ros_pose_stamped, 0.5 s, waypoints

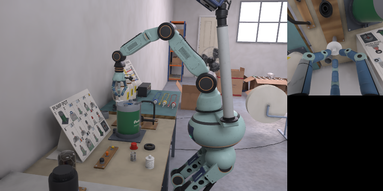R 500 -155 210, 0 0 -100, 82 57 0, 25, tips 0 -20 146, 18 10 147, -18 10 147. Base. Camera 318 1403 582, 1 -97 -24, -100 -2 2
pose: {position: {x: 0.5004, y: -0.1552, z: 0.2099}, orientation: {x: 0.465, y: 0.885, z: 0.000, w: 0.002}}
gripper: {position: 0.0249}
thumb: {thumb_x: 0.0000, thumb_y: -0.0203, thumb_z: 0.1465}
index: {index_x: 0.0179, index_y: 0.0102, index_z: 0.1467}
middle: {middle_x: -0.0176, middle_y: 0.0104, middle_z: 0.1468}
base: {forward: 0.0000, left: 0.0000, turn_left: 0.000}

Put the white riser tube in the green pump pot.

pose: {position: {x: 0.4997, y: -0.1571, z: 0.1799}, orientation: {x: 0.465, y: 0.885, z: 0.000, w: 0.002}}
thumb: {thumb_x: 0.0000, thumb_y: -0.0205, thumb_z: 0.1471}
index: {index_x: 0.0177, index_y: 0.0106, index_z: 0.1470}
middle: {middle_x: -0.0178, middle_y: 0.0106, middle_z: 0.1469}
base: {forward: 0.0001, left: 0.0001, turn_left: 0.000}
